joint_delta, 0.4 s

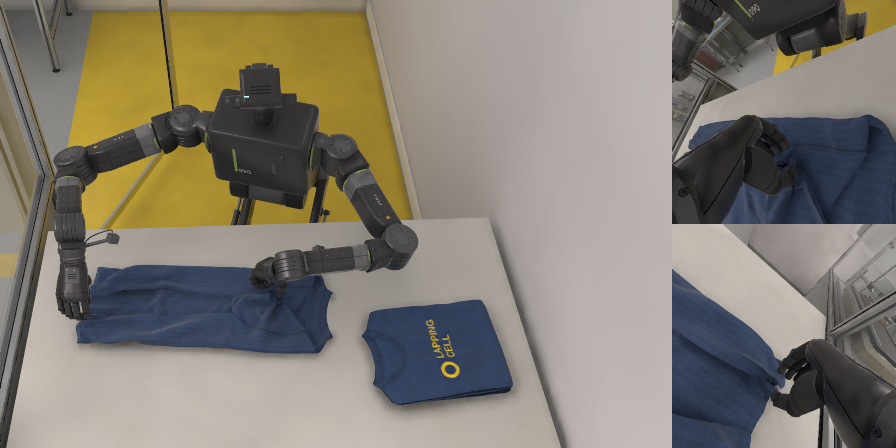R joints 80 57 -56 90 72 -70 11, 610 -321 868, 0 1 -100, 95 30 0, 26, tips 15 26 125, 21 68 126, 4 67 126, -12 68 122, -27 69 109. L joints 90 42 -74 103 114 -90 -70, 417 127 847, 6 7 -100, 67 74 9, 30, tips 15 -24 124, 21 -69 125, 4 -70 125, -13 -70 122, -28 -71 109. Torso joints 170. Base. Camera 1531 393 2465, -65 -7 -76, -19 98 8

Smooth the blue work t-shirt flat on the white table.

R499500500500500501500501t500500500i500500500m500499500r500500500l500500500 L528507518493547493527499t499501500i500499500m500499500r500500500l500500500 B500500500
